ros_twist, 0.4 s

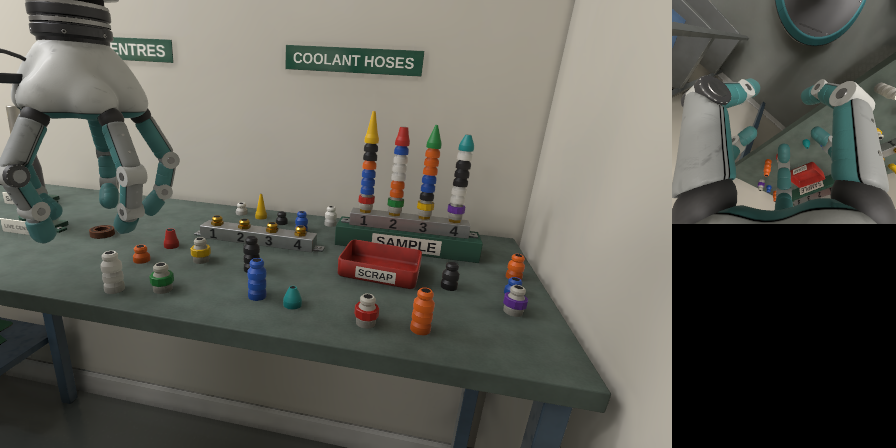R 424 -118 1103, 0 -1 -100, 61 80 0, 81, tips 0 -56 147, 43 -14 145, 26 37 145, -26 36 145, -43 -14 145. Base. Camera 508 -546 1231, 34 88 -33, 94 -34 6

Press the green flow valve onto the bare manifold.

twist: {linear: {x: -0.050, y: 0.060, z: -0.010}, angular: {x: 0.02, y: 0.01, z: -0.37}}
gripper: {position: 0.103}
thumb: {thumb_x: 0.000, thumb_y: 0.009, thumb_z: 0.000}
index: {index_x: -0.001, index_y: 0.002, index_z: 0.001}
middle: {middle_x: 0.000, middle_y: -0.001, middle_z: 0.001}
ring: {ring_x: 0.002, ring_y: 0.000, ring_z: 0.001}
little: {little_x: 0.001, little_y: 0.002, little_z: 0.001}
cmd_vel: {linear: {x: 0.000, y: 0.000}, angular: {z: 0.000}}
